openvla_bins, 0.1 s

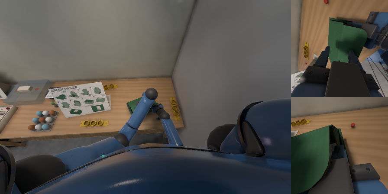R 68 58 909, -34 -40 85, 93 -27 24, 6. L 3 30 787, -14 21 97, 38 91 -14, 62. Base. Camera 902, 0 -53 -85

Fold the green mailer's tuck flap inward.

128 129 127 133 127 129 10 127 126 126 127 128 128 168 128 128 128
